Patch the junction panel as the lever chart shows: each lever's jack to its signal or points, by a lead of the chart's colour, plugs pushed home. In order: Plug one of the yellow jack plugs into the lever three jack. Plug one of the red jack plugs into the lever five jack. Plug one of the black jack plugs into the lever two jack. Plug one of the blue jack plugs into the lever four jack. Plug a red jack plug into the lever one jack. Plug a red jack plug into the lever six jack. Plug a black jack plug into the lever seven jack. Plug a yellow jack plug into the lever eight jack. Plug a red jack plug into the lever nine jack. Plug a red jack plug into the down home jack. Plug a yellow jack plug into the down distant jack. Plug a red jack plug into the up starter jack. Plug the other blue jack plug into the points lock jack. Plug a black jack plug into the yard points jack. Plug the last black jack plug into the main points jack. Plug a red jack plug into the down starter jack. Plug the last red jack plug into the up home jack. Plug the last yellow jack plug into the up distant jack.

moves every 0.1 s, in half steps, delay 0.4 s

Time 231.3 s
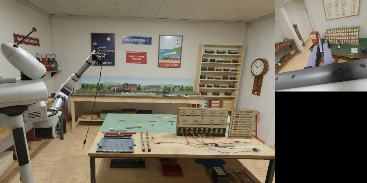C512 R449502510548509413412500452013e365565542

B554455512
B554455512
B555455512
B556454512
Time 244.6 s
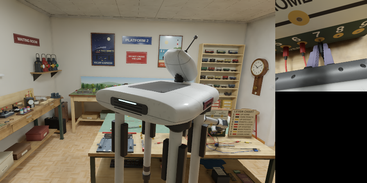C512 R697681626498572570600500504013e613616566

R498500509
R499500502
R498500499
hold
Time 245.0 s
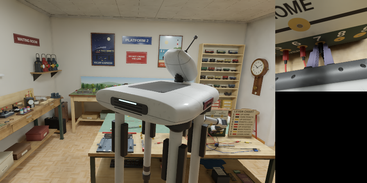C512 R696681629498572569600500503013e614616566

hold
R497500500502500501512
hold
hold
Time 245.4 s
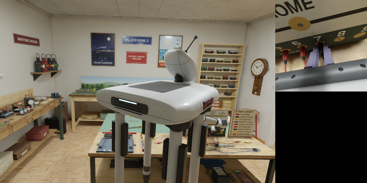C512 R696681629498571570600499503013e613616567

R500500500
R501498498
R503486487
R502468473
R499440450
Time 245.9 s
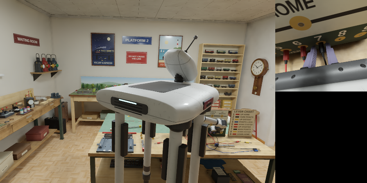C512 R696681629498571571600500503025e613616567

R493418432497504500500
R475406426494518501500
R452406430492532501500
R427414438489546501500e363428535
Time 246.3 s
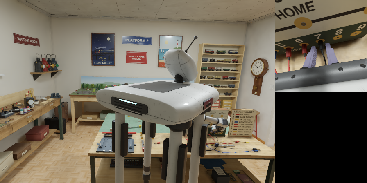C512 R697678626498570571600500503025e612614567

R415420443486554504500
R408424445485558506500
R408426445485560506500
R407426447485560509500
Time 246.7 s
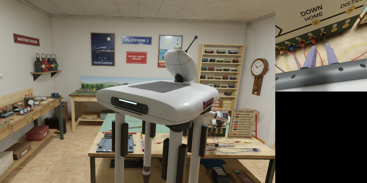C512 R691660611507573568600500491025e599601573

R408426445487560510500
R406424444488560511500
R406426444490560512500
R406426444491560514500
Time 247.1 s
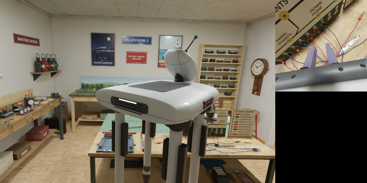C512 R670642597531580551585500447025e567589575

R408426445491560514500e418510464
R407426447493560515500e431514467
R407428447495560516500e450510472
R414432450496554515500
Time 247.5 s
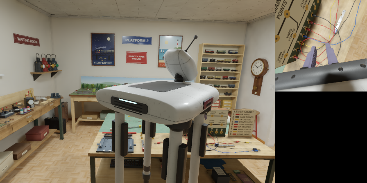C512 R651626585541587528555501417025e540584568

R427442456497546513500
R447458470498534509500
R468474482498522506500
R485488493499512504500
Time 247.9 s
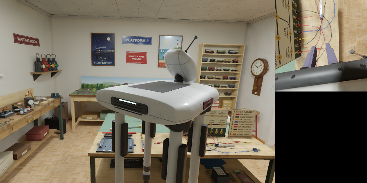C512 R632611574539592507516501401025e525585561

hold
R500500500500500500500
hold
hold
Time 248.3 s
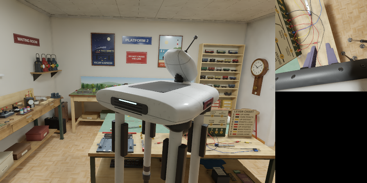C512 R622603568535594498494500400025e520586558

B498501499
B495504498
B491507496
B487510494
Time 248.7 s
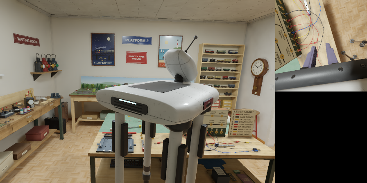C512 R622603568535594498493501400025e520585558

B483512492
B479515490
B476517489
B472520487
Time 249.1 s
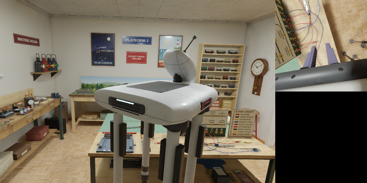C512 R620603567534594498493500400025e519585557

B469522486
B466525484
B463527483
B460530481
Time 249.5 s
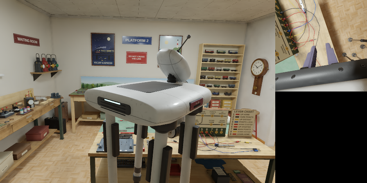C512 R613603561534594497490500401025e512585555

B457532480
B454534479
B452536478
B450538476
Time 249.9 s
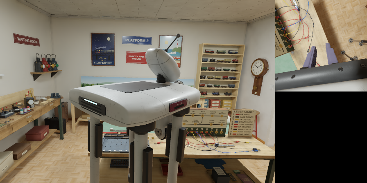C512 R601603552534594495485500401025e500585552

B448539475
B445540475
B443542474
B442543473
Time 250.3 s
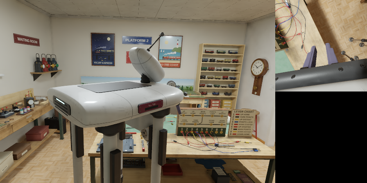C512 R584603542534594493479501402025e484585548

B441544472
B440545472
B440546472
B439546472
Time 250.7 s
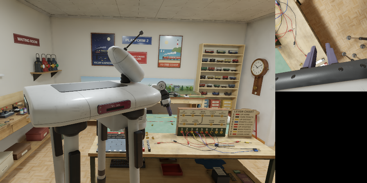C512 R563603531533594491471501404025e465585544

B438546471
B438547471
B438547471
B439546471
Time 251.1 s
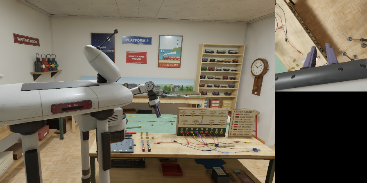C512 R543603522532594488464501407025e443585542

B439546471
B440545472
B441544472
B442543473
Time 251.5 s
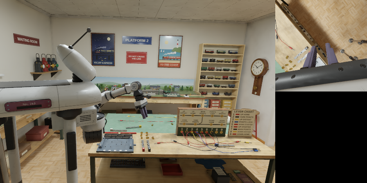C512 R518603514531594485457501410025e420585542

B443543474
R500500500 B445541474
B447540475
B449538476
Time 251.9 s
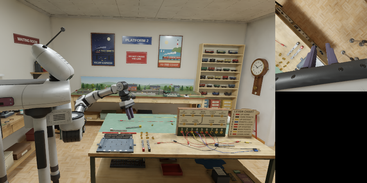C512 R490603507530594483448501414025e398585544

B451536477
B454534478
B456532480
B459530481
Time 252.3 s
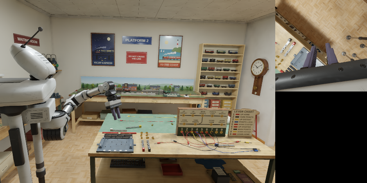C512 R469603503529594481443501418025e378585547

B462528483
B465526484
B468523485
B472521487
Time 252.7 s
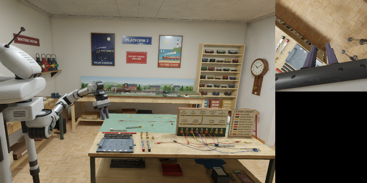C512 R448603501527594479437501422025e361585551

B475518489
B479515490
B482513491
B486510493
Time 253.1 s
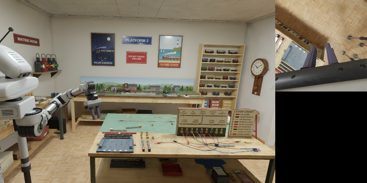C512 R435603501526594477434501425025e348585555

B490507496
B494504498
hold
B500502499
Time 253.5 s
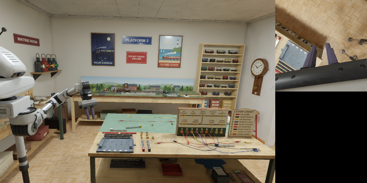C512 R425603501525594477431501427025e341585557

B501503500
B501505500
B502506500
B502508500
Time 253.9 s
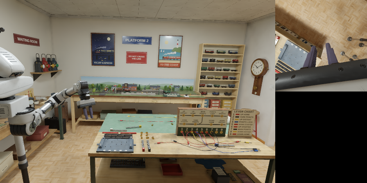C512 R422603501525594476431501428025e338585558

B503510500
B503512500
B504514500
B505516500
